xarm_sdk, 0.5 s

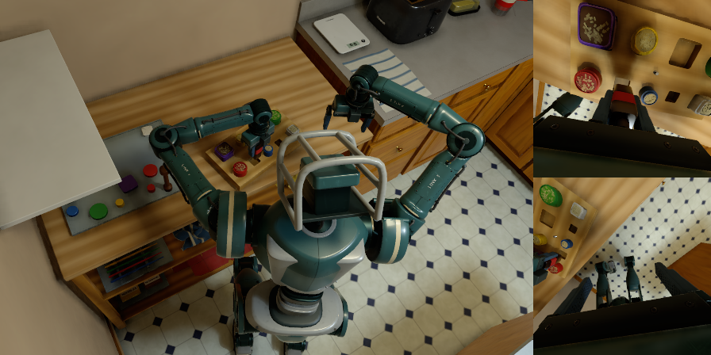R 386 -123 291, 1 0 -100, 0 -100 0, 110. L 414 140 98, 0 -1 -100, 69 -72 0, 33. Base. Camera -431 215 1299, 52 -8 -85, 0 -100 10
right.set_servo_cartesian([386.3, -123.3, 291.5, 179.8, -0.4, 0.0])
right.set_gripper_position(850)
left.set_servo_cartesian([414.3, 140.1, 98.1, 179.8, 0.2, 43.8])
left.set_gripper_position(252)
base.move(0.0, 0.0, 0.0)

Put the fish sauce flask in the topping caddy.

right.set_servo_cartesian([386.5, -123.3, 291.3, 179.8, -0.4, 0.0])
left.set_servo_cartesian([413.3, 140.7, 71.2, 179.7, 0.3, 43.3])
left.set_gripper_position(2)
base.move(0.0, 0.1, 0.0)
